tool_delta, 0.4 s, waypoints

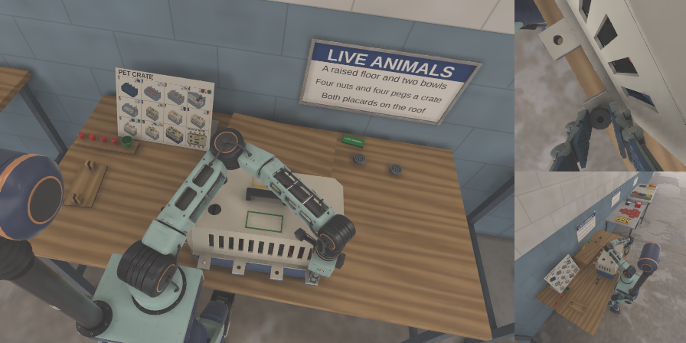R 225 1005 351, 0 100 0, 37 0 93, 26. Base. Camera 1192, 4 81 58, 100 -5 0

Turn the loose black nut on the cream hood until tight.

R501502501499501501510
